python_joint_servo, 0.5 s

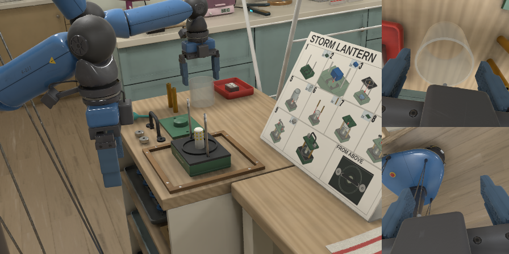R joints 27 -13 128 0 -114 -27, 312 -334 160, 1 0 -100, 0 -100 0, 94. L joints 15 20 76 0 -95 -90, 542 336 85, 0 0 -100, -97 -26 0, 94. Torso joints 841. Base. Camera 404 -1068 539, 6 91 -40, 99 -10 -8
right.servo_j([0.474, -0.228, 2.234, 0.001, -1.994, -0.476])
right.gripper.move(0.094)
left.servo_j([0.255, 0.343, 1.323, -0.001, -1.664, -1.567])
left.gripper.move(0.094)
torso.move(0.841)
base.move(0.000, 0.000, 0.000)

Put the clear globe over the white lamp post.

left.servo_j([0.254, 0.354, 1.189, -0.001, -1.541, -1.575])
